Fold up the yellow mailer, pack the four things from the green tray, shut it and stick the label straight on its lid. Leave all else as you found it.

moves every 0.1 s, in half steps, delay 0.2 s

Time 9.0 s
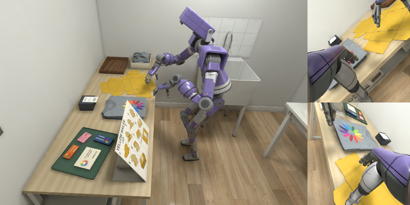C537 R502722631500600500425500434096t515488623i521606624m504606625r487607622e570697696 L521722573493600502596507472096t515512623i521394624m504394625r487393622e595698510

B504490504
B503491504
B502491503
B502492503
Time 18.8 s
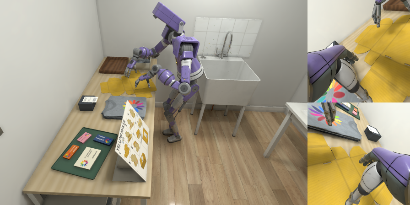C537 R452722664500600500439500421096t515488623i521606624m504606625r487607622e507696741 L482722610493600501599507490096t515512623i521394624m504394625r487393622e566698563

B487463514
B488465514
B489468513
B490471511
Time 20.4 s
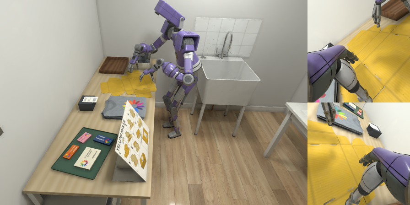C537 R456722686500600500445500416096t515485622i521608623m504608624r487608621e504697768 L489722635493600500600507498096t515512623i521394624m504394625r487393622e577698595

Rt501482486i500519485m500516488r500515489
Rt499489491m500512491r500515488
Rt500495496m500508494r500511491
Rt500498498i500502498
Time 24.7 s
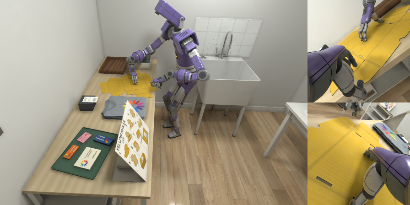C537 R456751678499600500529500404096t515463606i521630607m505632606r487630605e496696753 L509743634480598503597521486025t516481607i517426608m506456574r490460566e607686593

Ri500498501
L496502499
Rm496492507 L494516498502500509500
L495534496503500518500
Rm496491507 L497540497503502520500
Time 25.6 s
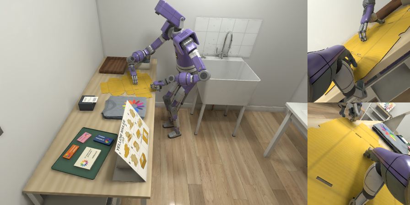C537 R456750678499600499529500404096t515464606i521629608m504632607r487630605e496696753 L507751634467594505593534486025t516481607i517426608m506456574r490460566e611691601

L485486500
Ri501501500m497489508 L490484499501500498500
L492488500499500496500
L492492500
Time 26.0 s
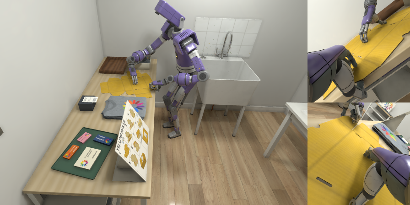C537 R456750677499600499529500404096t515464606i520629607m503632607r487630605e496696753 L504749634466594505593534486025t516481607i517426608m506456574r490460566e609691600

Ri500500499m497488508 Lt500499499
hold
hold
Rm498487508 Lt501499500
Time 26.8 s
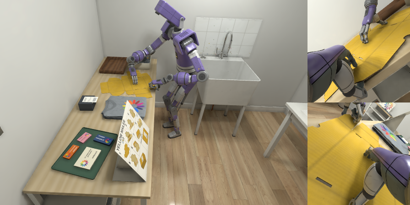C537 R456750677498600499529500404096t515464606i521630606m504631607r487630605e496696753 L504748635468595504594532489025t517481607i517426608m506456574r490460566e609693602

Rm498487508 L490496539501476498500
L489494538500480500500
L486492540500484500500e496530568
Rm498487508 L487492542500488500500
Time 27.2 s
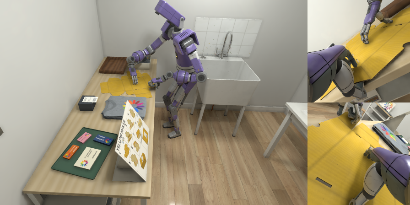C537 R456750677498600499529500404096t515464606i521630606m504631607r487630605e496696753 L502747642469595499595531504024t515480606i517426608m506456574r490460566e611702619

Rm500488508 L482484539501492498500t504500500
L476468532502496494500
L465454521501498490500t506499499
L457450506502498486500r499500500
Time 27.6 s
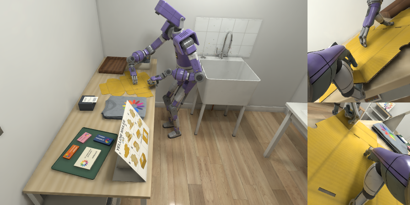C537 R455750677498600499528500404096t515464606i521630606m500629608r487630605e496696753 L500744649471596497595529510026t514482607i517426608m506456574r490460566e608707628

Rm503489509 L449452497503498484500t505497498
Rt500499500 L443460489504500480500t506497498
Rm504489509 L437468487504500480500t506497497r500500499
Rm505489508 L434480489503500484500t506496497
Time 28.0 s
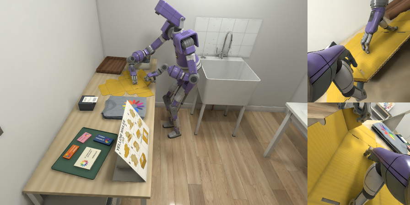C537 R455750677498600499528500404096t515464607i521630606m501630608r487630605e496696753 L491736648482598498598518511026t515482608i517426608m506456574r489460566e592712626

Rm505489508 L433492488501500490500t506496496
Rm506489508 L436506489t505497497
Rt497501500 L443522483
L451534483
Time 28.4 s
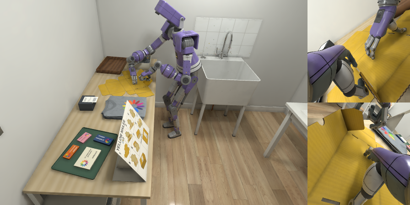C537 R455750677498600499527500404096t515463606i521630606m502631608r487630605e496696753 L479734646490599499599511510022t521478604i517426608m506456574r490460566e575714626

Rm506488508 L472530490t500501500
Rt502500499m506488507 L517506505t499502501
L556482515
L573472520t499502501
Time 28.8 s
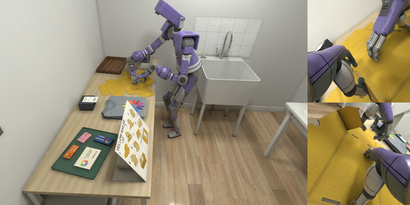C537 R455750677498600499527499404096t513464606i521630606m503631608r487630605e496696753 L474739644490599499599510510022t521479605i517426608m506456574r490460566e573714626

Rm506488507 L563476519t500502501
L534488510
hold
Rt500500501 Lt500501500
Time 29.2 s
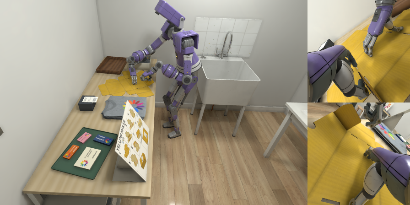C537 R455750677498600499527500404096t515464605i521630606m503631608r487630605e496696753 L487734648489599499599511510025t519481606i517426608m506456574r490460566e583714627

hold
Rm506488508
L500500500
L502502501
Lt501500500
Rm507487508 L500502500
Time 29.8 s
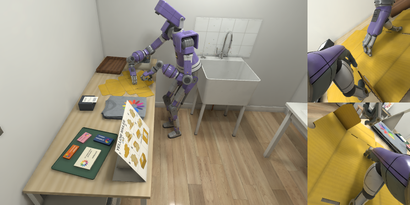C537 R455750677498600499527500404096t515464606i521630606m503631608r487630605e496696753 L487734648489599499599511510025t519481606i517426608m506456574r490460566e583714627

hold
hold
Le494498486
L498500501e487492461
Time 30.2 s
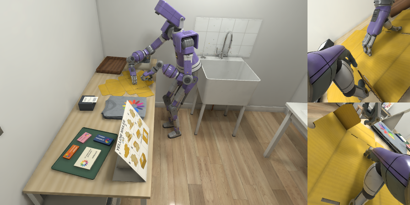C537 R455750677498600499526500404096t515464606i521630606m504631608r487630605e496696753 L487734648489599499599511510025t520481606i517426608m506456574r490460566e583714627

Le481484444
Lt501499500e479478437
R510524507 L501496498e478478441
R510506507 L509470492e484482456
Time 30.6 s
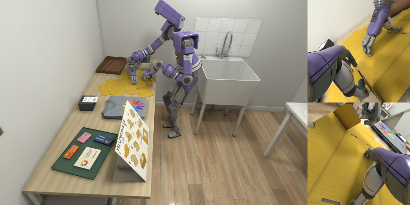C537 R455750677498600499526500404096t515464606i521630606m504631608r487630605e496696753 L487734648489599498599511510025t520481606i517426608m506456574r490460566e580711617

R507490506516492501500 L517446493502498501500e490490476
R488484507515482500500 L526454510500490508500
R472490508510474501500 L534482533497482516500
R471504506508476502500i499500500m502495502 L538506549496478520500t497500500
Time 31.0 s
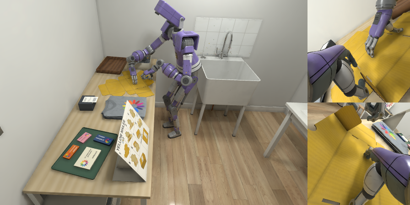C537 R455748677498600503529503404096t515464606i521630607m509625612r487630605e494694752 L489727647488599499599512512024t520480606i517426608m506456574r490460566e578709612

R482518503506486502500m502500500 L535520550496480520500
R491532502m500502499 L532538547495488517500t497500501
R497542503m498502499 L527552543495496517500e555496525
R501542502m496503500 L523562540495500517500t499500500e543492509
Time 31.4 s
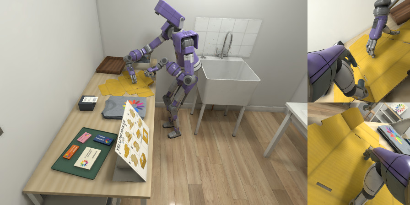C537 R450748678497600504542505410096t515464606i523630606m512623612r487630605e490691747 L496728656476597494593525525024t518480606i517426608m506456574r490460566e590712624

Rm495503502 L520562537495500515500e525492495
Rm494503504 L512540522497502510500e507496492
R502528499m494504504 Le500498494
Rm494500505
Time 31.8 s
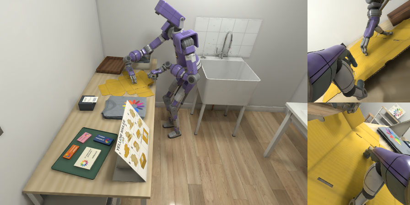C537 R450750679498600500543501410096t515464606i523630606m510627607r487630605e491692747 L501740665465593490590537524024t517480606i517426608m506456574r490460566e596710624

Rm493499505 L497500497
Rm493497506
Ri500500501m492495506
Rm492493506 L497500497
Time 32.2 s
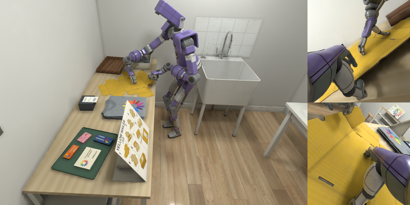C537 R450751679498600500543501410096t515464606i521630606m507635606r487630605e491692747 L501741665464593490590537524024t517480606i517426608m506456574r490460566e596710624

Rm492491507
Ri500499501m492489507
Rm492488507
Ri501498501m493487508
Rt501500499m493486508
R499524502m493485508 L493512494
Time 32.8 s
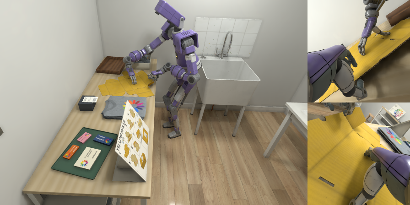C537 R450751678499600500544501410096t515463606i520630607m504636606r487630605e490692746 L501740665464593490590537524024t517480606i517426608m506456574r490460566e596710624

R499526502i502499501m493484509 L484530485
Rt500500501m493484509 L473526479502500494500
Rm493483509 L465500477505500485500
R499526504i503500501m493482509 L461472478506500481500
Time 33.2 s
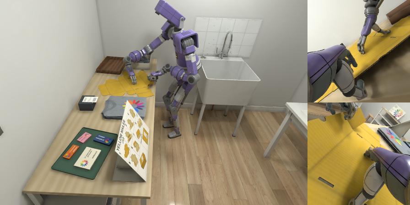C537 R450751678499600500544500410096t515463605i520629607m504635606r487630605e490692746 L498744662465593490590536524024t517480606i517426608m506456574r490460566e594710622

L460456482506500479500e437510494
Rm493481510 L456456481506500481500e430508496
Rt499501500m493480510 L447462476506500481500e423506498
Rm493479510 L441472474506500481500e421504499
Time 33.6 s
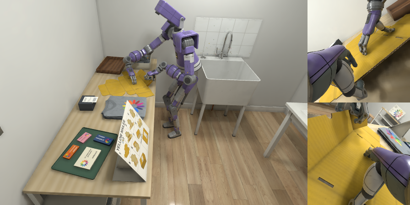C537 R450751678499600500544500410096t516463606i520629607m504634606r487630605e490692746 L491737659478597494594523525025t517481607i517426608m506456574r490460566e583712621

Ri503500500 L439484473505500483500
Rm494478510 L440496472503500489500t499499499
Rt500501501m494478511 L440510472
R500528506516502503500m497479510 L442526472t499498499
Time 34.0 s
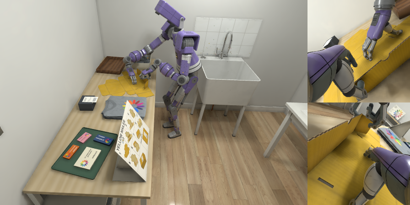C537 R450751677498600499543500410096t515463606i522630607m500632607r487630605e490692746 L480734654490599498596511525026t517482607i517426608m506456574r490460566e568712621

L443538473
Rm505481510r503501499 L469530485t500495498
Ri499500500m507481510 L513506506t500494498
Rm509482510 L549486523t501494498
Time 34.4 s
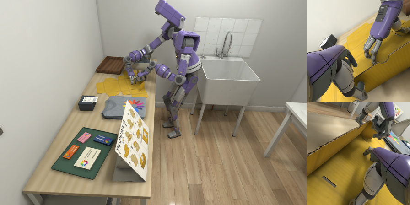C537 R449750677498600499541500409096t515464606i523630607m492629607r482629605e490692746 L472738650491600498596510525028t516484607i517426608m506456574r490460566e564712621

Rm510482510 L566476532e539504503
Ri499499500m510482511 L553478524
Ri499499500m511482511 L528490512t500498499
Rt500499500i499500500m513482511
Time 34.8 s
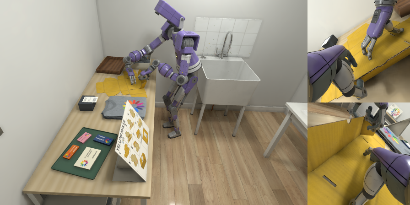C537 R449750677498600499541500409096t515464606i522630607m493629607r482629605e491692746 L483734655489599498596511526023t517479605i517426608m506456574r490460566e571713621

Rm513482510 Lt500501501
Rm514481510 Lt500503502
Rt499500500m514481510r503502499
Rt498500500m515481510
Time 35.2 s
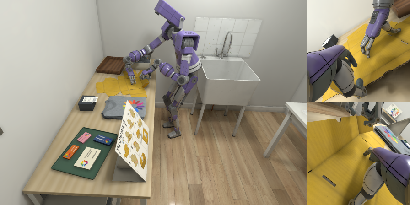C537 R449750677498600499540500408096t515463606i521630607m495630608r484629605e491692746 L484734655490599498596511526023t517479606i517426608m506456574r490460566e571713621

Rt500501500m513481509r503501500 L501500502
Rr502500500
Rm514481509
Rm513481509
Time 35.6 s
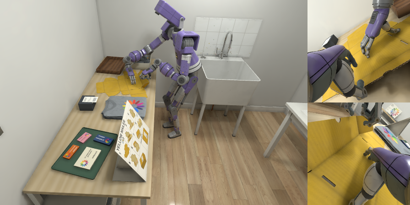C537 R449750677498600498540499408096t515463606i521630607m502630608r487631604e491692746 L484734656490599498596510526024t517481607i517426608m506456574r490460566e571713622

Rm513481509
Rm513482509 L502500501499502502500
Rm510482509 L515496506497508511500
L526494510493514523500
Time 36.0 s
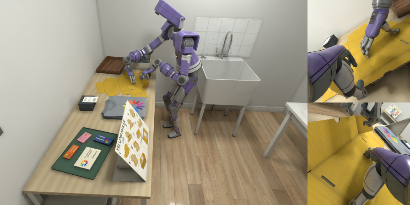C537 R449750677498600498540499408096t515464606i521630607m506630608r487631604e490692746 L484734656489599498596511525024t517481607i517426608m506456574r490460566e572713621

Rm509482509 L527504508493512531500
Rm508482509 L519518506494506536500t500499500i500501500
L506528502494500534500
L494530500495498532500t500497500i500503500
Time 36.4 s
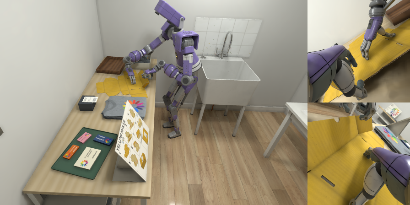C537 R449750677498600499540499408096t515464606i521630607m506630608r487631604e490692746 L488735657470595494593531517024t517480607i517426608m506456574r490460566e584711618

Rm507482509 L478520496494498525500t500495500i500505500
L469510493497498518500t501492500i501507500
L473500492498498506500t500490500i501510500
L485496494501498496500t500500499i500501499m500500499
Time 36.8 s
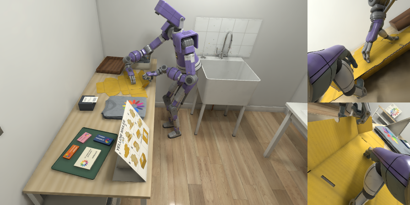C537 R449750677498600499540499408096t515464606i521630607m506630608r487631604e490692746 L484739657453588490586548517017t517476607i517431608m506456574r490460566e589711620

Rm507483509 L492496498503500490500t500498497i501503497m500500497r500500498
Rm506483509 L494496498503500489500t501493496i502507495m500500497r500500497
L494496498502500486500t501489495i502510495m500500497
L495496496503500484500t501489496i501509496m500500497r500500497e474500490
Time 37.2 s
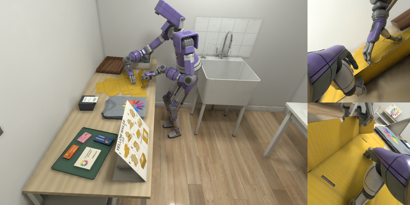C537 R449750677498600499540499408096t515464606i521630607m505630608r487631604e490692746 L482738656457590491588544518010t517472605i518437605m506456572r490460564e586711620

R511524512 L493496496503500484500t501488496i501509498m500500497r500500497
R512516510518496503500 L495496496505500485500t501488496m500500497
R506500508518500503500m506483508 L495496496505498485500t501488495i501506500m500500497r500499497
R499486504518504503500 L493496494502498486500t501487494i501506500m500500497
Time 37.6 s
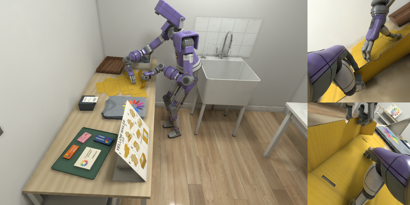C537 R449750677498600500540500408096t515464606i521630607m505630609r487631604e490692746 L482737655467594493592533519000t518465605i520449602m506455569r490460560e581711618

R485486495516516503500 L494496492502498486500t501487493i501507498m500500497r500499497
R472490488511526503500m501493503 L495496494502498486500t501486493i501510496m500500497
R478496489508520502500m500499500 Lt501486492i500511494m500500497r500499498
R495500496m499503499 L504500499t501486492i502512494
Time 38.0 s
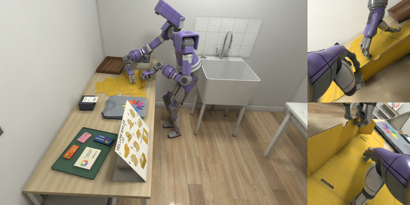C537 R447747677498600507531507405096t515464606i523630607m510616615r487631604e489691746 L481737654477597495595524521000t518462606i520448605m506455565r490458557e576712619

R520502502m498505498 L520502502r500499499
R540502506m498508497 L538502505
R550502509m500509495 L550502509
R546500507m497509495 L548502508
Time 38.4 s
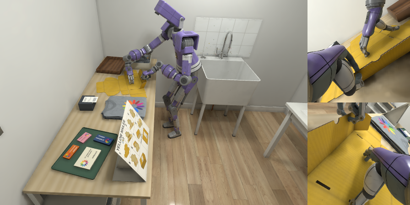C537 R449747677498600509527509404096t515464606i522630607m508621613r487631604e491692748 L485736655478597495595523521000t518463607i519448606m506455563r489457556e579712619

R530500505 L532504505
Rm497503498 Li503512492e506496493
hold
hold
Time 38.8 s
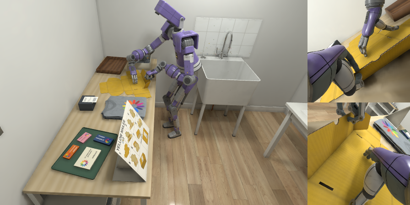C537 R456746678497600509527509404096t515464606i521630607m505630608r487631604e494694752 L492736656478597495595523521000t518463607i519448606m506455563r489457556e585711618

hold
hold
R493518494 L501502498501498502500
R486534490500498500500 L501502498500498508500
R490540491 L501504498497498510500
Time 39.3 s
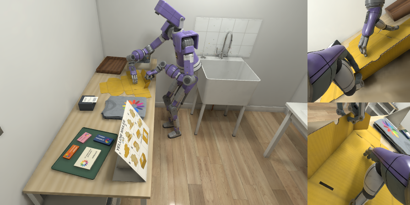C537 R456747678498600509527509404096t515464606i521630607m504630608r487631604e494694751 L491736656477597495595523521000t518463607i519449605m506455563r489457556e585711618

R498540499 L496502499498500508500
R501536502m497498504 L485498495502500492500
Ri499499501m496497505 L475498493507500477500
Rm496496507 L466498490508500467500
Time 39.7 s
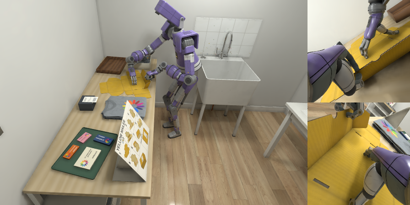C537 R454750676498600503528504404096t515464606i522631606m507633604r487631604e494695749 L491737656472596493593528521000t518463607i519449606m506455563r489457556e585710618

Ri499498502m495495507 L462502489509500463500
Ri499497502m495494508 L458506487509500463500
Ri499497502m495494508 L460512488509500463500
Rm495493508 L460518488507500462500
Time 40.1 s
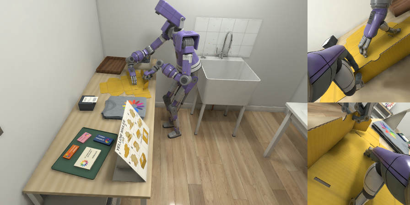C537 R454751676498600501528502404096t515464606i521631606m506633605r487631604e494695750 L486736654494600499597506523000t518463606i520449605m506455563r489457556e570712619

Rm498490509 L460520488508500467500t502483491i502508495
R505528504i502497502m500489509 L467518492504500478500
Ri503497502m504487509
Rm507486509
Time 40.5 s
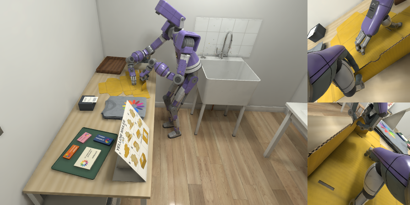C537 R453751675497600501526502404096t515464606i519630606m497636605r486631605e494695749 L481738653518598505596482522000t518466606i520452603m506455563r489457556e558711622

Ri504497502m508485509
Rm509484509 L487514494500498500500
Ri504498502m509483510 L493508496497498511500
R508524507m510482510 L501504496492498527500
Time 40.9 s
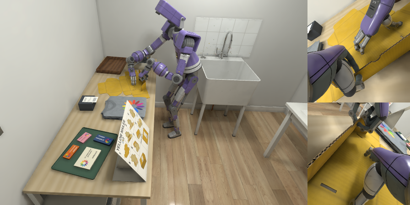C537 R453751675497600501525502403096t515464606i520629606m497635606r486630605e494695750 L481738653518598504596481522000t518466606i520452603m506455563r489457556e558711622

R516504509m510481510 L509500498492500535500
R523484513i503498502m508480510 L516498501492500535500e564502482
R517484511m508481508 L526500504491500529500
R507494506i499501499m505488505 L534502506493500525500
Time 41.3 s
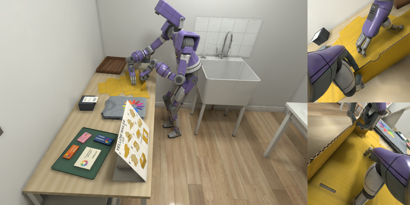C537 R454749675498600503526503403096t515464606i523628608m503630609r487631605e494695751 L481737653499600500597501523000t518465607i520450605m506455563r489457556e569712619

Ri498502499m503495502 L535504508496500522500i502510493
R501504502m502500500 L538506511496500522500
Ri498501499m501503499 L538504513496500522500
R503508503m499505498 L535504515496500520500
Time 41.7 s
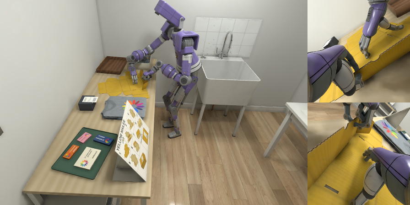C537 R456747676497600507527507404096t515464606i522629608m509618614r487631605e494694752 L487737654481598496596519522000t517463607i520449606m506455563r489457556e582711618

R501518502m497507498 L524502511497500516500
R500530500i499500500m496507498 L511502505497500511500
R499540502m496506498
R502546501m495505499 L501498502499502502500
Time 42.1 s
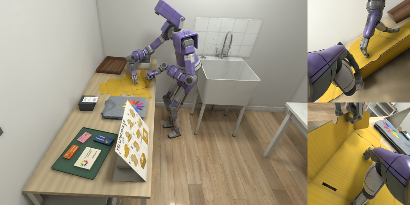C537 R456748677497600507528507404096t515464606i522630607m509624610r487631605e494695751 L493738656468595493592532522000t518463607i520448606m506455563r489457556e591710619

R504540501m496504501
R506534502m496502504 Li503512491
Ri499499501m495500505
Rm494497506
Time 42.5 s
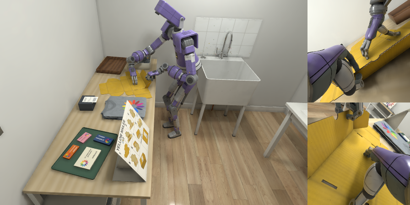C537 R455751676498600502528502404096t515464606i522631606m508632604r487631605e495696751 L493738656467594491591535521000t518463607i520448606m506455563r489457556e591710619

Ri499497502m494494507 L499496502t501487492i502510493
Rm494492508 Lt502490497i501507500m500501503
R504526501m494490508 Lt502505510i498489515m499501523r500505512
Ri500497503m494489509 Lt495528517i499462520m498479552r500499542
